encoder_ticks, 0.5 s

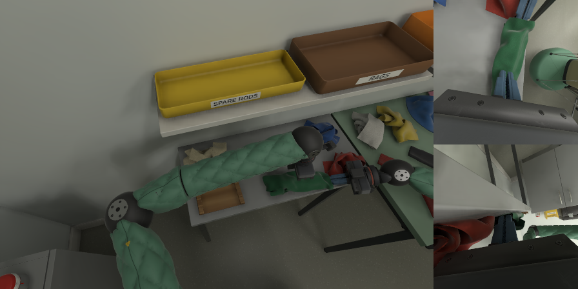R joints 60 78 -73 127 125 -31 125, 612 -235 18, 24 87 -44, -97 26 0, 3. L joints 85 23 -80 111 92 -86 -14, 643 -118 79, -5 -23 -97, -98 18 1, 4. Torso joints 455. Base. Camera 417 211 748, 52 -9 -85, -21 -98 -3
2730,2933,1215,3496,3468,1692,3465,3,3019,2313,1136,3306,3094,1071,1894,4,455,0,0,2048

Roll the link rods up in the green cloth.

2732,2933,1216,3497,3466,1691,3468,7,3015,2238,1133,3247,3086,1090,1908,7,453,0,0,2048
